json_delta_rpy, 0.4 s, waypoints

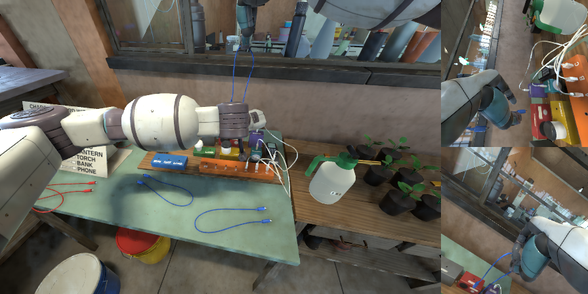R 812 16 495, 30 0 -95, 95 0 30, 0, tips 24 48 134, 28 64 136, 9 55 80. L 769 -4 221, 65 33 -69, -56 82 -14, 12, tips 21 -35 153, 23 -81 155, 9 -54 93. Base. Camera 230 11 586, 75 10 -66, 14 -99 0

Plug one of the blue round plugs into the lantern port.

{"right": {"position": {"x": 0.1, "y": 0.3, "z": 0.4}, "thumb": {"thumb_x": 0.7, "thumb_y": 4.8, "thumb_z": -2.5}, "index": {"index_x": 0.6, "index_y": -3.8, "index_z": -2.0}, "middle": {"middle_x": 0.0, "middle_y": -0.2, "middle_z": 0.3}}, "left": {"position": {"x": 1.2, "y": -1.7, "z": -3.0}, "rotation": {"roll": 0.5, "pitch": 0.1, "yaw": 0.0}, "thumb": {"thumb_x": -0.1, "thumb_y": 0.7, "thumb_z": 0.4}, "index": {"index_x": -0.5, "index_y": -0.3, "index_z": 0.3}, "middle": {"middle_x": 0.0, "middle_y": 0.0, "middle_z": 0.1}}, "base": {"forward": 0.1, "left": 0.0, "turn_left": 0.0}}
